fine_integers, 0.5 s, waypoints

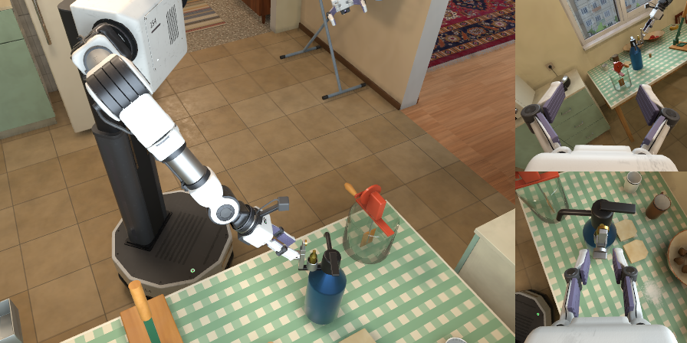R 647 -470 312, 67 21 -71, 39 -92 9, 32. L 628 362 497, 40 -91 -7, -85 -34 -40, 96. Camera 757 -1080 1192, -21 67 -71, 95 30 0
64732,-47026,31227,-27784,-6166,-11708,3241,62787,36199,49725,14095,-14110,17332,9600

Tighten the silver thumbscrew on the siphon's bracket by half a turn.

63068,-47451,30399,-25375,-13175,-16760,3241,62999,36202,49603,14106,-14103,17323,9600
